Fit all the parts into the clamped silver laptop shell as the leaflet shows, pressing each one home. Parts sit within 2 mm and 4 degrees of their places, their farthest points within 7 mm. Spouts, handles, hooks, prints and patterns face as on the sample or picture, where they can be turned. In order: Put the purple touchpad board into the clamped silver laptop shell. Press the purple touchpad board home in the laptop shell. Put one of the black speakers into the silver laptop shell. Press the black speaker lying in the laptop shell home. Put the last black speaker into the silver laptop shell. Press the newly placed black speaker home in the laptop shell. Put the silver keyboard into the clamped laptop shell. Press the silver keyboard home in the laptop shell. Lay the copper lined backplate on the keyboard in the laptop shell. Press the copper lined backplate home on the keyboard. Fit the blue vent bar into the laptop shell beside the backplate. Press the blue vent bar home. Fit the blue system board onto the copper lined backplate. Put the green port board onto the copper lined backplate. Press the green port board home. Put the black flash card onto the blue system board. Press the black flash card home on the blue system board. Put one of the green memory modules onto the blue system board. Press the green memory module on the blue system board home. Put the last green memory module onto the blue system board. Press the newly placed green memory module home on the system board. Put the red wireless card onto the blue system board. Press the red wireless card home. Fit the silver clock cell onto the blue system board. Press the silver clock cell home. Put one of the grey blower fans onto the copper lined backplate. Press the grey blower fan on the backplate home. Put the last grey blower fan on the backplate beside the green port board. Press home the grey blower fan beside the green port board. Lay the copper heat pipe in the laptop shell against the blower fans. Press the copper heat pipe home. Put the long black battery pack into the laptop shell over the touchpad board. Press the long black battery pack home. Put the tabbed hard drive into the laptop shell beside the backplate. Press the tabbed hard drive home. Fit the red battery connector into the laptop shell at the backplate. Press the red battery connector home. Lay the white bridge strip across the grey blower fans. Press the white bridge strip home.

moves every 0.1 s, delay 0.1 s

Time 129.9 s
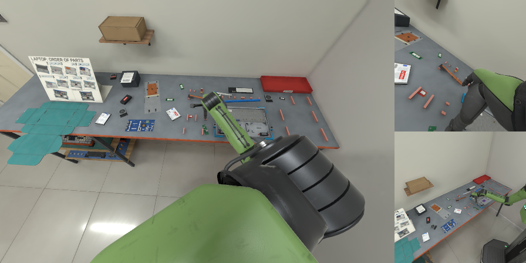C559 R511653381500600509505491599071t516488623i515605624m506543574r490540566e552624294

B480499539
R500501501 B489499521
B499500509
R501501501 B510500509
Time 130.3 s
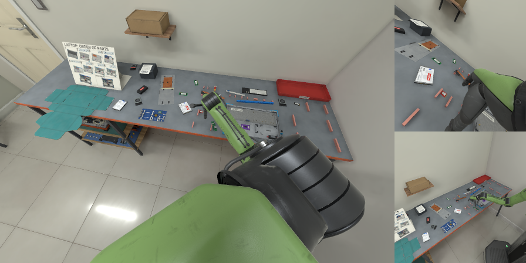C559 R511653381500600509505491599071t516488623i515605624m506543574r490540566e553624295

B521500519
R498501502 B533501532
B544501543
B552502552
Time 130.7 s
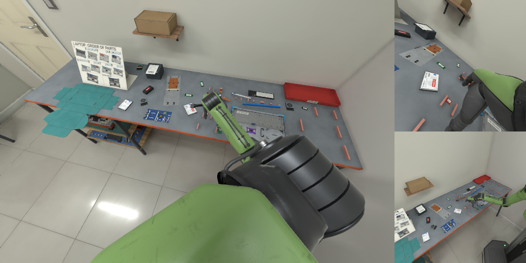C559 R511653382500600509505491599071t516488623i515605624m506543574r490540566e552624295

R498501502 B559503558
R498500501 B565504565
B569504567
B571504569
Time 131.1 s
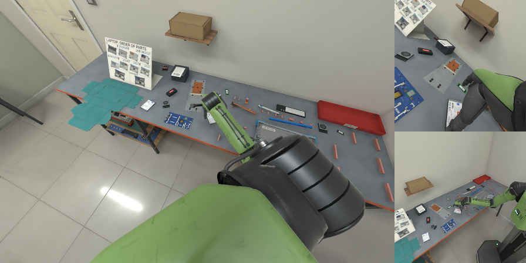C559 R510653381500600509505491599071t516488623i515605624m506543574r490540566e552624295

B571504569
B569504567
B565504563
B559503557
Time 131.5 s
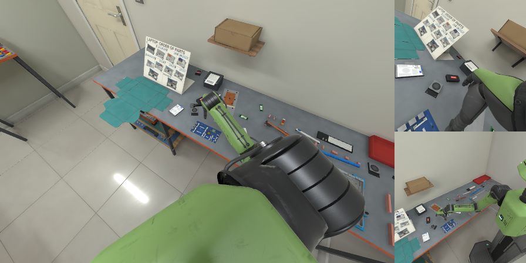C559 R511653381500600509505491599071t516488623i515605624m506543574r490540566e549624298

R500499498 B552503550
B542502541
B532501531
R502499498 B521501518
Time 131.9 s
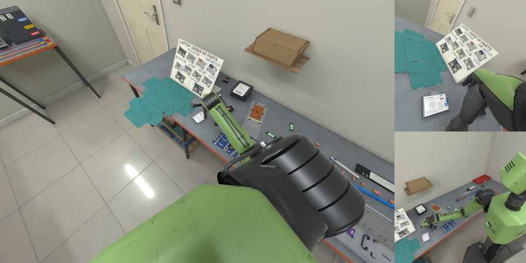C559 R511653381500600509505491599071t516488623i515605624m506543574r490540566e553624293

B510501509
R503499498
hold
hold
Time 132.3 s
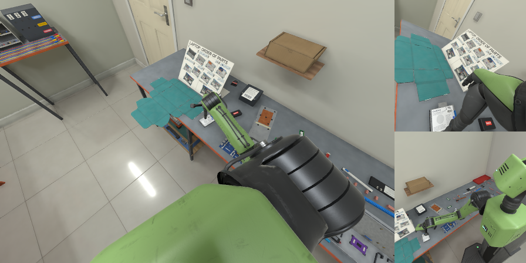C559 R511653381500600509506491599071t516488623i515605624m506543574r490540566e553624294

hold
hold
B500500500
hold
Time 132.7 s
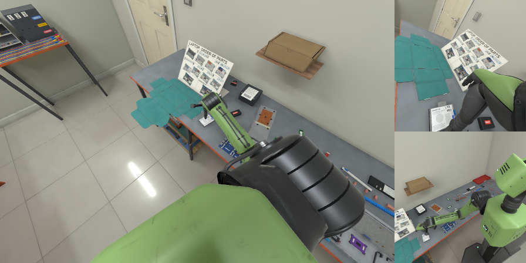C559 R511653381500600509506491599071t516488623i515605624m506543574r490540566e553624294

hold
hold
hold
hold
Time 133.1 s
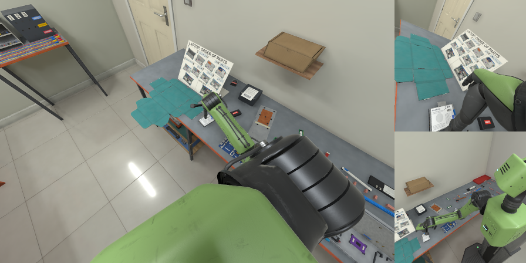C559 R511653381500600509506491599071t516488623i515605624m506543574r490540566e553624294

R507501503499504500500t500506501i500494501
R515503508498509500500t500515501i500484501
R524504512496514500500t500516498i500484497
R529504515496517500500t499514493i499487491
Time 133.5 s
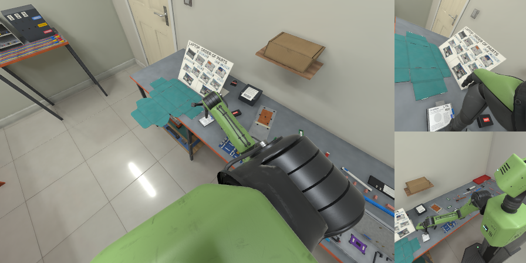C559 R514654383500600508511492599061t516494624i515598625m506543574r490540566e554623296

R531504515496518500500t500513485i501487483
R532503514497519500500t500511485i501489486
R532503511497519501500t501512489i501490492
R532502511498519500500t501512495i501490498
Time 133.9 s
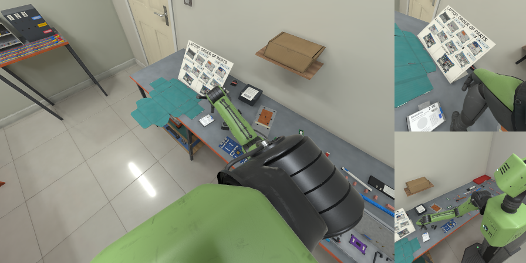C559 R527656389501600501538499592030t516515609i516577608m506543574r490540566e556619303

R531502510498519500500t501510499i501488500
R531501509498519500500t501509500i501489500
R530501507498519500500t501506500i501495500
R530501506499519500500i501497500
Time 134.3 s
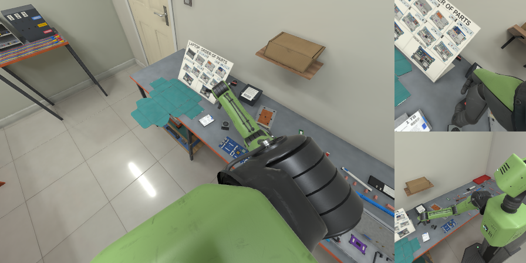C559 R540657393500600498562502579011t517527607i518564608m506543574r490540566e558615308

R529501505499519500500t500500499i500498499
R529501504499519500500t500502497i502490496m500500498r500500498
R529500503500519500500t500502500i500499500m500501500r501500500
R528501501500520500500t500505499i500496499m500500499r500500499
